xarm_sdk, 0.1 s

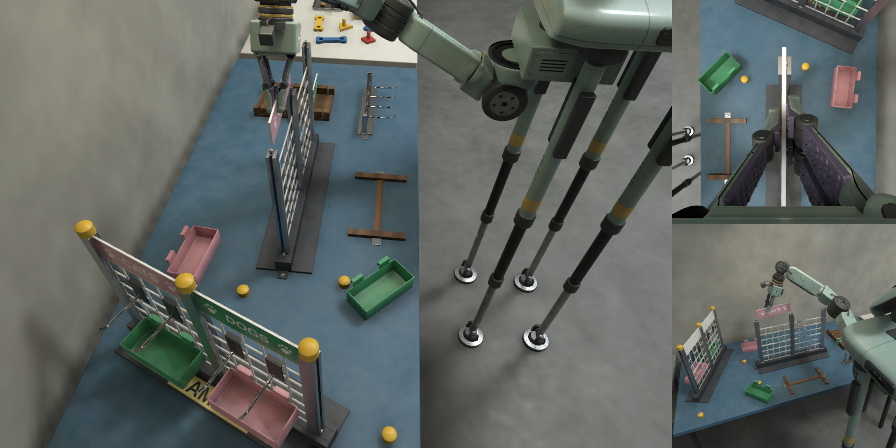R 738 328 409, 0 40 -92, 100 1 0, 3. Base. Camera 531 1083 931, 8 -66 -75, -99 -12 0
arm.set_servo_cartesian([737.5, 328.1, 409.4, 179.9, -23.7, 90.5])
arm.set_gripper_position(22)
base.move(0.0, 0.0, 0.0)

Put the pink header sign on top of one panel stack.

arm.set_servo_cartesian([738.5, 328.8, 404.4, 180.1, -22.9, 90.4])
arm.set_gripper_position(0)
base.move(0.0, 0.1, 0.0)
